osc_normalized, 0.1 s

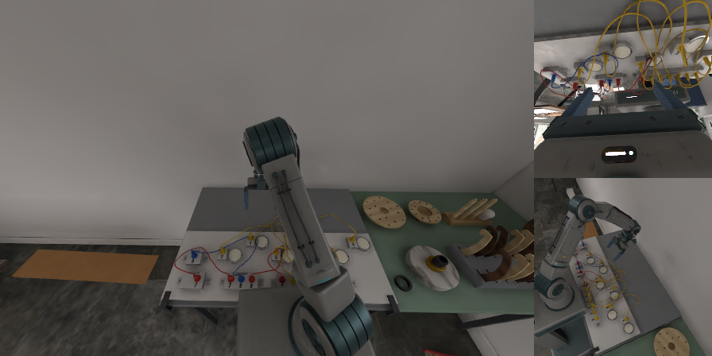R 454 134 189, -64 6 -77, -9 -100 0, 110. Base. Camera 6 144 784, 72 -5 -69, -7 -100 0

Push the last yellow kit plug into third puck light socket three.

done
